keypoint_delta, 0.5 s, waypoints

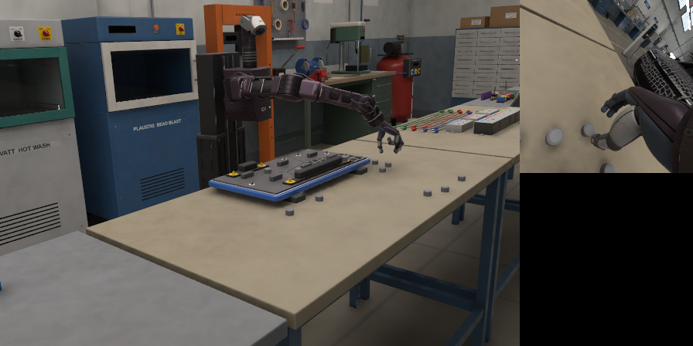R 463 405 1765, 0 100 0, 100 0 -1, 39, tips 13 14 104, 20 65 105, 5 65 105, -8 34 55, -18 33 50. Base. Camera 468, -1 26 97, 100 3 0

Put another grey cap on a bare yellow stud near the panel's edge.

R500548499506501500497500500t500503500i500498500m500498500r499500501l500500501 B500500500
